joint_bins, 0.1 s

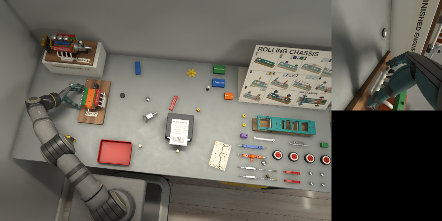R joints -47 65 2 59 -62 73 60, 521 265 32, 0 -72 -69, 100 1 -1, 81, tips 13 -9 104, 18 85 106, 4 88 105. Torso joints 520. Base. Camera 136 -186 1153, 31 3 -95, 11 -99 0

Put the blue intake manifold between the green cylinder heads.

127 128 128 125 129 130 126 253 128 128 128 128 128 128 128 128 128 128 128 128 128
